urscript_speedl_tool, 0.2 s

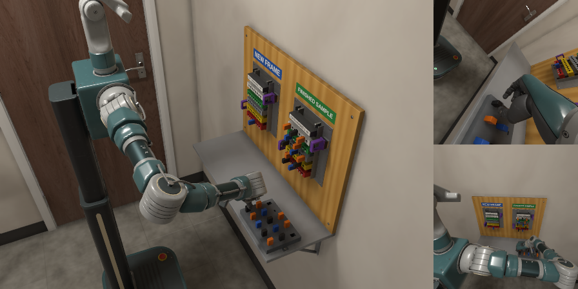R 75 1008 949, 24 97 11, -40 0 92, 10, tips 15 29 124, 16 65 125, 6 43 74, -10 40 66, -21 39 59. Base. Camera 1974, -2 62 79, 100 3 0

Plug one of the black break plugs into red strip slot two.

speedl(in_tool([0.012, -0.001, 0.049, 0.00, 0.00, 0.00]), a=5)
rq_move(228)
set_thumb([0.000, 0.000, 0.000])
set_index([0.000, 0.000, 0.000])
set_middle([0.000, 0.000, 0.000])
set_ring([0.000, 0.000, 0.000])
set_little([0.000, 0.000, 0.000])
set_base([0.000, 0.000, 0.00])
